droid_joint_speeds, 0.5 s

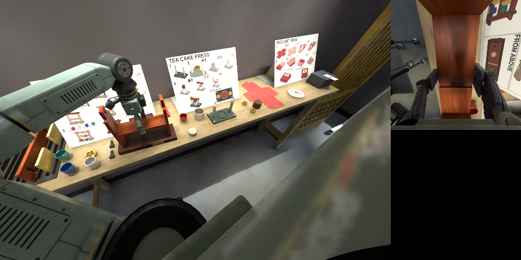R joints -49 109 82 109 70 91 -136, 675 -63 911, 0 0 -100, 97 -25 0, 69. Torso joints 602. Base. Camera 221 -43 1328, 54 -36 -76, -55 -83 0

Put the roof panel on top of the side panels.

[0.00, 0.00, 0.00, 0.00, 0.00, 0.00, 0.00, 0.26, 0.000, 0.000, 0.000, 0.000]
